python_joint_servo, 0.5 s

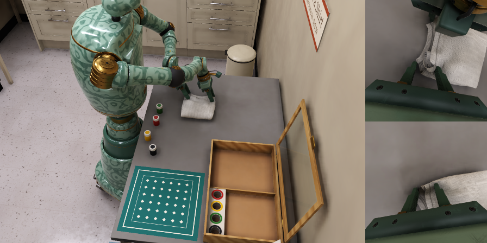R joints 75 -22 -110 49 83 -88 -70, 486 117 20, 37 -16 -91, -4 -99 16, 40. L joints 39 43 -81 129 42 -94 117, 352 126 22, 45 -13 -88, 5 -98 17, 47. Torso joints 351. Base. Camera 497 -1266 1261, -9 69 -72, 99 11 -1
right.servo_j([1.308, -0.382, -1.928, 0.855, 1.456, -1.538, -1.218])
right.gripper.move(0.040)
left.servo_j([0.687, 0.757, -1.409, 2.244, 0.730, -1.649, 2.049])
left.gripper.move(0.047)
torso.move(0.351)
base.move(0.000, 0.000, 0.000)

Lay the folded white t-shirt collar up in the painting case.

right.servo_j([1.305, -0.382, -1.930, 0.850, 1.454, -1.534, -1.222])
right.gripper.move(0.041)
left.servo_j([0.687, 0.754, -1.410, 2.232, 0.726, -1.638, 2.043])
